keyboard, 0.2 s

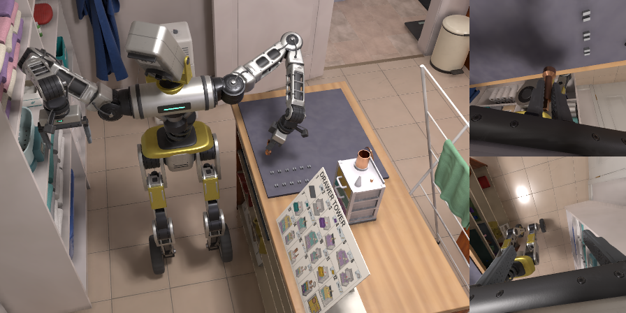R -512 1090 1092, 0 100 0, -98 0 -20, 110. L 130 1443 1419, -40 91 13, -31 0 -95, 13. Base. Camera 1547, -1 73 69, 100 1 0

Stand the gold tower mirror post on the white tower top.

L> d9 r41 s11 q3 x13
